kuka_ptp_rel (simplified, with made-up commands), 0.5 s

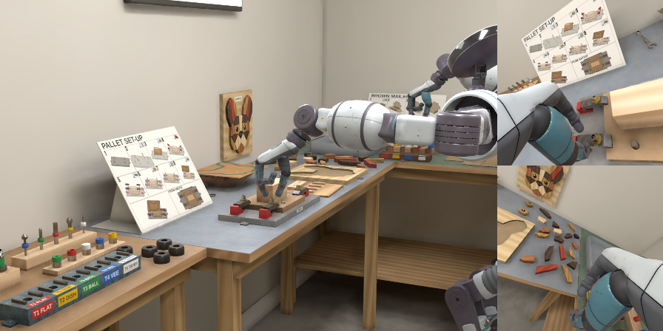R joints -28 98 89 135 81 -83 53, 569 -333 224, -1 0 -100, 100 -1 -1, 14, tips 22 34 153, 23 82 155, 8 55 93. L joints 115 113 -78 111 70 -62 44, 489 774 96, 0 1 -100, -77 -64 -1, 8, tips 21 -38 153, 24 -79 155, 9 -54 92. Torso joints 288. Base. Camera -806 2355 555, 65 -74 -18, -75 -66 -1

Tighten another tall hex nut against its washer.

R: PTP_REL {A1 0.03, A2 -0.03, A3 0.03, A4 0.05, A5 0.02, A6 -0.03, A7 0.02}
R: GRIP(14.0)
L: PTP_REL {A1 -1.07, A2 -1.21, A3 -0.92, A4 1.64, A5 -3.98, A6 -1.10, A7 7.77}
L: GRIP(8.0)
